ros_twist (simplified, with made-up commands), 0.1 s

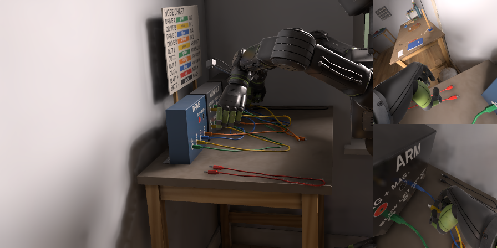R 512 -361 51, 26 10 -96, 2 -99 -10, 0, tips 18 35 106, 19 56 108, 7 45 63, -10 43 56, -22 42 51. L 469 284 138, 24 0 -97, 1 -100 0, 9, tips 18 -30 106, 18 -65 108, 7 -43 74, -10 -40 66, -22 -39 59. Base. Camera 136 1535 504, 32 -91 -26, -95 -31 -7

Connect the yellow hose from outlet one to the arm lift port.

right_twist: {linear: {x: 0.012, y: 0.011, z: -0.018}, angular: {x: 0.00, y: 0.00, z: 0.06}}
right_gripper: {position: 0.000}
right_thumb: {thumb_x: 0.000, thumb_y: 0.000, thumb_z: 0.000}
right_index: {index_x: 0.000, index_y: 0.000, index_z: 0.000}
right_middle: {middle_x: 0.000, middle_y: 0.000, middle_z: 0.000}
right_ring: {ring_x: 0.000, ring_y: 0.000, ring_z: 0.000}
right_little: {little_x: 0.000, little_y: 0.000, little_z: 0.000}
left_twist: {linear: {x: 0.000, y: 0.000, z: 0.000}, angular: {x: 0.00, y: 0.00, z: 0.00}}
left_gripper: {position: 0.010}
left_thumb: {thumb_x: 0.000, thumb_y: 0.000, thumb_z: 0.000}
left_index: {index_x: 0.000, index_y: 0.000, index_z: 0.000}
left_middle: {middle_x: 0.000, middle_y: 0.000, middle_z: 0.000}
left_ring: {ring_x: 0.000, ring_y: 0.000, ring_z: 0.000}
left_little: {little_x: 0.000, little_y: 0.000, little_z: 0.000}
cmd_vel: {linear: {x: 0.000, y: 0.000}, angular: {z: 0.00}}
